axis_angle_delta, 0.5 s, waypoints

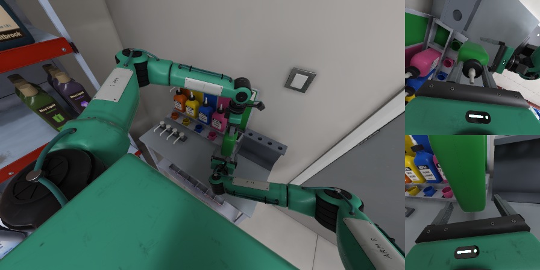R 540 166 82, 92 25 -29, 26 -96 0, 100. L 571 171 241, 0 -1 -100, -95 -31 0, 44. Base. Camera 120 44 732, 54 35 -76, 55 -84 0

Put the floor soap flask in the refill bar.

right position: 0.0 0.0 0.0
left position: 11.6 2.5 10.0; rotation: 0.01 -0.01 1.00 34.1; gripper: 3.9
base: 0.0 0.0 0.0
